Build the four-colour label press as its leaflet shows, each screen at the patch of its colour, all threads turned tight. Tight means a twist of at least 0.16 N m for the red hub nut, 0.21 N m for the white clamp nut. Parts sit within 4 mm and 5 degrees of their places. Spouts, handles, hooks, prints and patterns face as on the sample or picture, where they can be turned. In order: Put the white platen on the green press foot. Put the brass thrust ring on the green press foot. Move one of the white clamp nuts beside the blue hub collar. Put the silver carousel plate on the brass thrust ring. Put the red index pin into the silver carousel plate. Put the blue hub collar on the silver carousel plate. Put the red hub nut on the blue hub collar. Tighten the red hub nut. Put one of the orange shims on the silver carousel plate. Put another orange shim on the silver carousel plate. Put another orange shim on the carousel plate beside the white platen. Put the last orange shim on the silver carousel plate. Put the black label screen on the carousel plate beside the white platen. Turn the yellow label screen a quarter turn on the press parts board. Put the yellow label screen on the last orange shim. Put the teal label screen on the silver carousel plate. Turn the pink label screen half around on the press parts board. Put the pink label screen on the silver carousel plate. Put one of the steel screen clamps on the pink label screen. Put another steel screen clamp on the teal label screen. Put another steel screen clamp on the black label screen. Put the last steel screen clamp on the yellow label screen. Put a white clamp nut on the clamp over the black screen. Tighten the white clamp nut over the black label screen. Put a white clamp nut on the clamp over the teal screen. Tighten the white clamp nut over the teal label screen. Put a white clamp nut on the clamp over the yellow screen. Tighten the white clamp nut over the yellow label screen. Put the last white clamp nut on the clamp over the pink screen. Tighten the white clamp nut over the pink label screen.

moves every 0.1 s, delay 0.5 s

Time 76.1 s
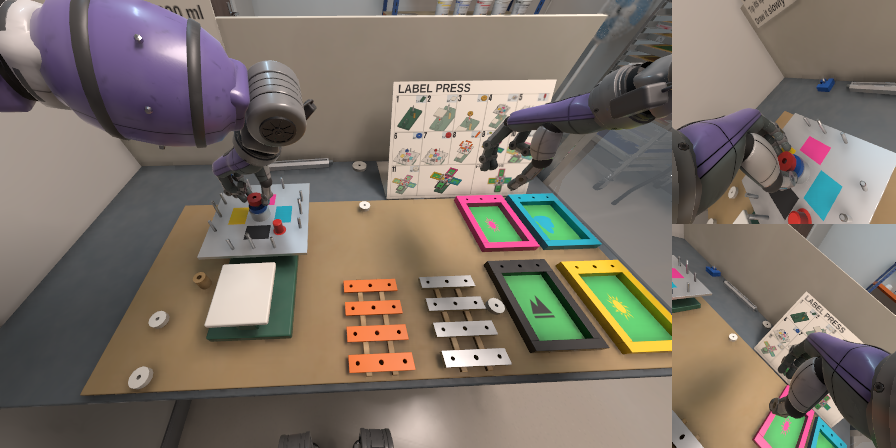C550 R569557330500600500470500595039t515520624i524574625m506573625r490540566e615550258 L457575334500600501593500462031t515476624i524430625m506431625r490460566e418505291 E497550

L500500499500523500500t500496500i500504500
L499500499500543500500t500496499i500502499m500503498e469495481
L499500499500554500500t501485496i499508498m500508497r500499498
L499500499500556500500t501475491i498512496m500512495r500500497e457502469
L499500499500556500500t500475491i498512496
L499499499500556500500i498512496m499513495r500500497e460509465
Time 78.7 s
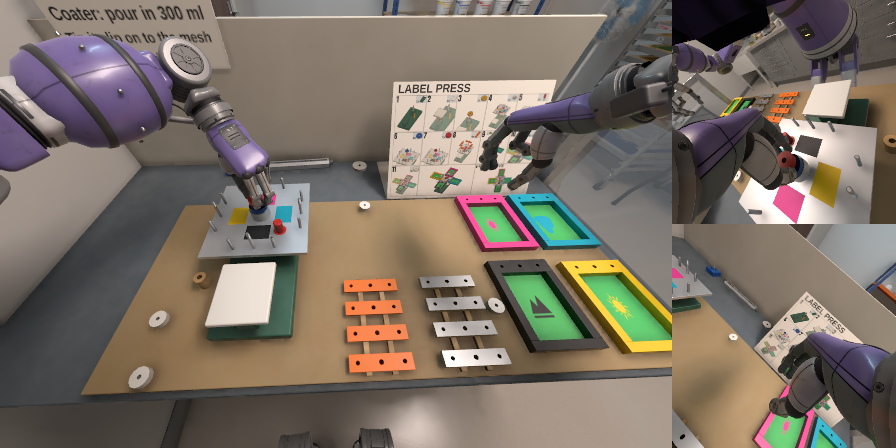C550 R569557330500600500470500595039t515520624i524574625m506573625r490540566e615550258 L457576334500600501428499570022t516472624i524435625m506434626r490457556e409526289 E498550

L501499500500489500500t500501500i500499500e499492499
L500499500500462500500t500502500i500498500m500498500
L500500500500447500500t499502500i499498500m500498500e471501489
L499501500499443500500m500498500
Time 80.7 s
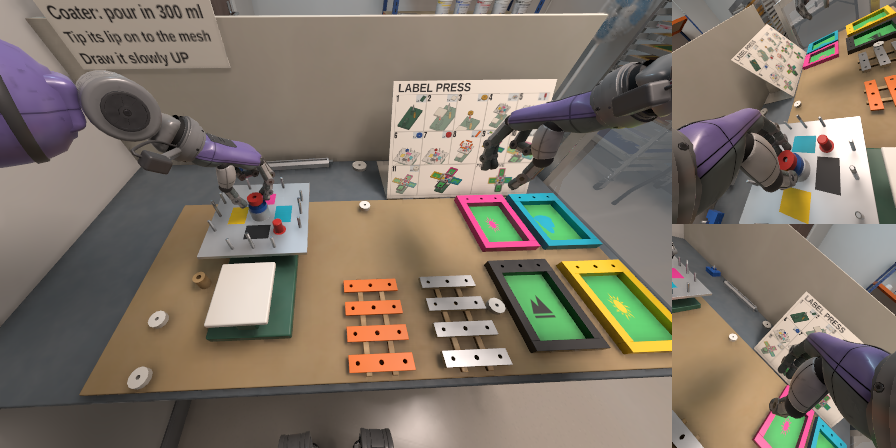C550 R569557330500600500470500595039t515520624i524574625m506573625r490540566e615549258 L457575334500600500426500433030t515476624i524431625m506431625r490459565e390504267 E497550

L501500501500444500500
L501500501500444500500e541493535
L501500501500443501500
L501500500500443501500e545497530
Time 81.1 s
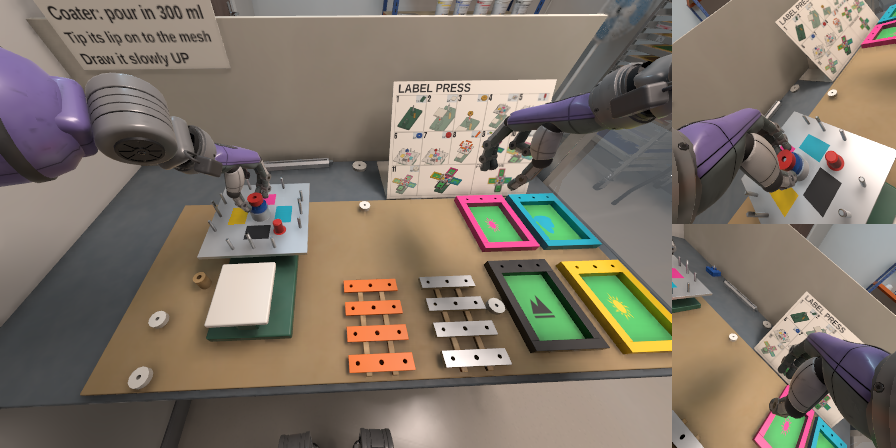C550 R569557330500600500470500595039t515520624i524574625m506573625r490540566e615549258 L457576333500600499470499405030t515476624i524431625m506430625r490459566e390507268 E497550

L500501499499446501500
L500500500499466501500
hold
L500500500500498500500
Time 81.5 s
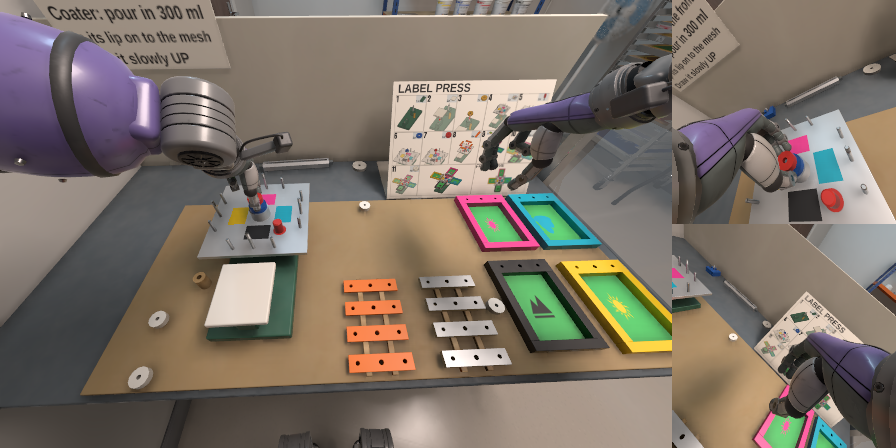C550 R569557330500600500470500595039t515520624i524574625m506573625r490540566e615549258 L457576334501600500546500411030t515476624i524431625m506430625r490459566e402505281 E497550

hold
hold
Lt500498500i499503500m500502500
L500500500500504500500t500496500i499505500m500504500
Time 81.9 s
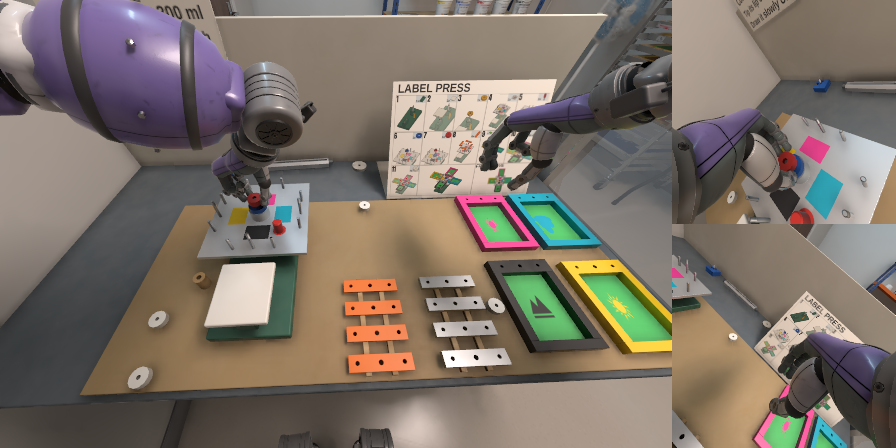C550 R569557330500600500470500595039t515520624i524574625m506573625r490540566e615549257 L457576334500600500592500461030t515476624i524431625m506430625r490459566e417505290 E497550

L500500499500523500500t500496500m500504500
L499501499500543500500t501495499i500503499m500502499e469495481
L499500499500554499500t501483495i499508497m500507497r500500498
L499500499500557500500t502472490i498513496m499512495r500500497e456501468
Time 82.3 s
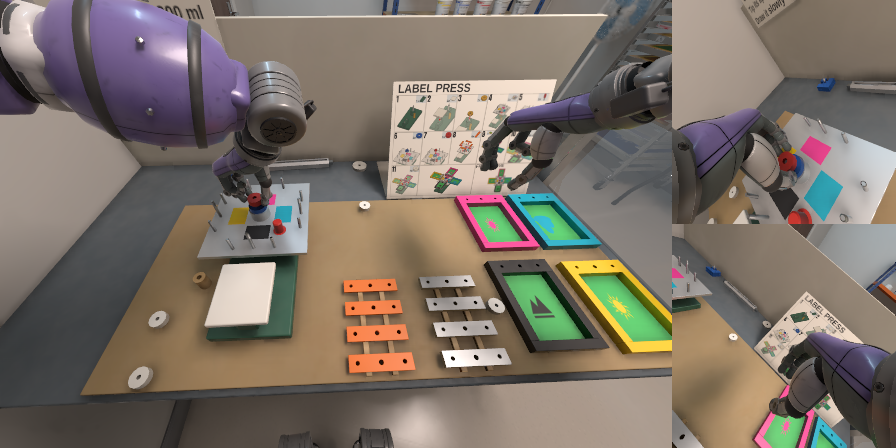C550 R569557330500600500470500595039t515520624i524574625m506573625r490540566e615549257 L457576334500600500593500463030t515476624i524431625m506430625r490459566e418505291 E497550

L499500500500556500500i498514496
L499500500500555500500t501473490i498515496m500512496r500500497e460509465
L499500500500552499500t501475491i498514496r500500497
L499500500500549499500t500476492i499513496m500510496e477507475
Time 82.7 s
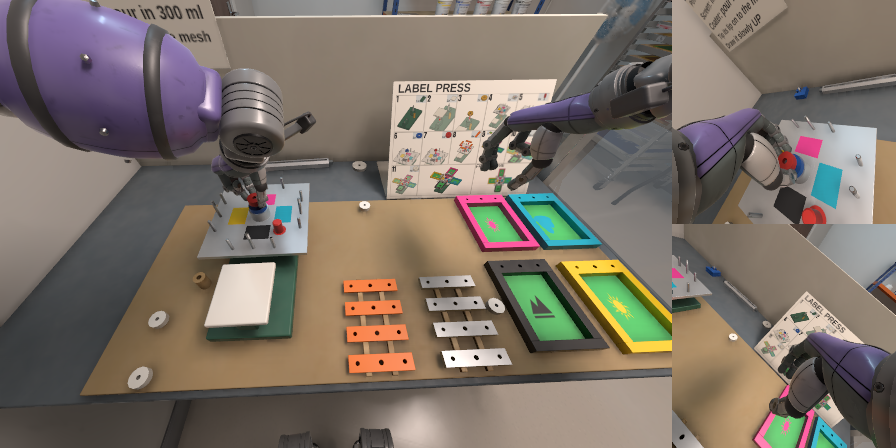C550 R569557330500600500470500595039t515520624i524574625m506573625r490540566e615549257 L457576334500600500570500428024t516473624i524434625m506433625r490459566e412504287 E498550

L499500500500544499500t500480494i499511497m500509497r500499497
L499500500500541500500t500483495i499509497m500508497
L499500501500538500500t500486496i498508498m500506498r500499497
L499500501500538499500t500489497i498507498m500506498e496525503
